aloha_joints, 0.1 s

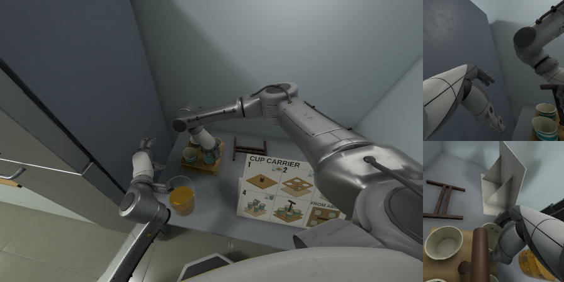R joints 71 32 -86 86 93 -99 -142, 590 -156 139, 13 -2 -99, -84 -53 -10, 55, tips 13 16 134, 25 88 135, 7 87 135, -11 44 67. L joints 2 17 -43 118 -47 -49 80, 558 66 252, 67 -32 -67, -74 -20 -65, 99, tips 9 7 134, 26 -108 135, 7 -109 135, -11 -44 71. Torso joints 873. Base. Head -17 49. Camera 130 -23 769, 63 -19 -75, -29 -96 0
[0.038, 0.297, -0.756, 2.064, -0.824, -0.848, 1.396, 0.95, 0.009, 0.007, 0.134, 0.026, -0.108, 0.135, 0.007, -0.109, 0.135, -0.011, -0.044, 0.071, 1.242, 0.556, -1.504, 1.500, 1.622, -1.734, -2.473, 0.53, 0.013, 0.016, 0.134, 0.025, 0.088, 0.135, 0.007, 0.087, 0.135, -0.011, 0.044, 0.067, 0.873, 0.000, 0.000, 0.000, -0.299, 0.850]

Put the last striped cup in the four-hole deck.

[0.038, 0.297, -0.756, 2.064, -0.825, -0.848, 1.397, 0.96, 0.009, 0.007, 0.134, 0.026, -0.108, 0.135, 0.006, -0.110, 0.135, -0.011, -0.044, 0.071, 1.220, 0.530, -1.515, 1.455, 1.595, -1.715, -2.494, 0.38, 0.012, 0.022, 0.133, 0.025, 0.085, 0.135, 0.007, 0.084, 0.135, -0.011, 0.045, 0.065, 0.873, 0.000, 0.000, 0.000, -0.299, 0.850]
